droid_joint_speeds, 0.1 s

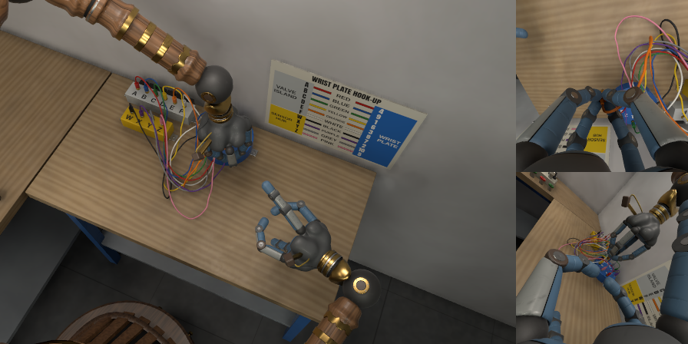R joints 87 26 -80 99 105 -87 13, 580 -197 227, 13 98 -18, 99 -13 0, 17, tips 0 -19 161, 143 0 160, 0 17 160, -143 0 159. L joints 18 101 -123 95 102 -49 30, 671 -14 189, 1 -14 -99, -77 64 -10, 8, tips 0 14 179, 13 -1 179, 0 -13 179, -14 0 179. Torso joints 511. Base. Camera 214 -379 1243, 39 23 -89, 59 -81 5

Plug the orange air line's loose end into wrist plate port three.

[0.02, 0.13, 0.12, -0.01, 0.15, -0.11, 0.04, 0.89, 0.000, 0.000, 0.000, 0.000, 0.000, 0.000, 0.000, 0.000, 0.000, 0.000, 0.000, 0.000, -0.15, -0.07, -0.08, -0.57, 0.19, -0.19, 0.14, 1.00, 0.000, 0.000, 0.000, 0.000, 0.000, 0.000, 0.000, 0.000, 0.000, 0.000, 0.000, 0.000, -0.002, 0.000, 0.000, 0.00]
